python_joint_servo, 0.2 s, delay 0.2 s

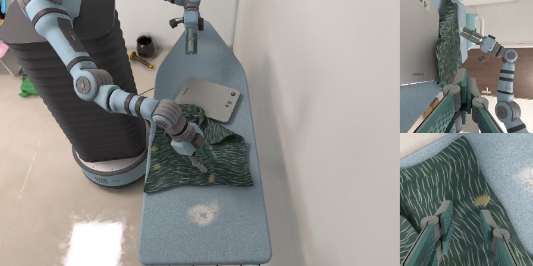R joints 36 52 49 45 -69 4, 464 -621 938, 43 -17 -89, -55 -83 -11, 37. L joints 63 -21 10 71 -75 -15, 472 -201 1031, -14 -97 -22, -7 -21 98, 0. Torso joints 400. Camera 379 -1061 1735, 8 56 -82, 99 -14 1
right.servo_j([0.620, 0.905, 0.864, 0.784, -1.212, 0.066])
right.gripper.move(0.037)
left.servo_j([1.100, -0.363, 0.182, 1.243, -1.301, -0.255])
left.gripper.move(0.000)
torso.move(0.400)

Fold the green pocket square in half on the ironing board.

right.servo_j([0.682, 0.790, 1.101, 0.569, -1.571, 0.443])
right.gripper.move(0.036)
left.servo_j([1.107, -0.364, 0.167, 1.247, -1.297, -0.263])
